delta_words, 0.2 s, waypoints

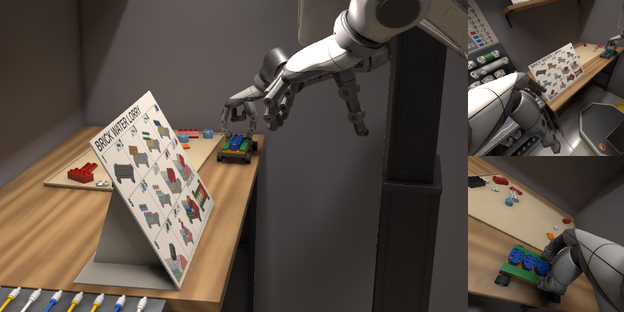R 23 513 1857, -1 100 -4, -95 0 32, 42, tips 14 21 134, 25 80 135, 7 80 135, -11 44 69. L 128 233 929, 15 94 30, 90 0 -44, 104, tips 9 10 133, 25 -112 135, 6 -113 135, -11 -113 131. Base. Camera 578, 1 30 95, 100 -2 0

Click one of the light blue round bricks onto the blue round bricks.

R left 9 up 17 away 7 tipaway 0 open 9t499496500i500504500m500504500r500500501 L right 0i500500500 B500500500
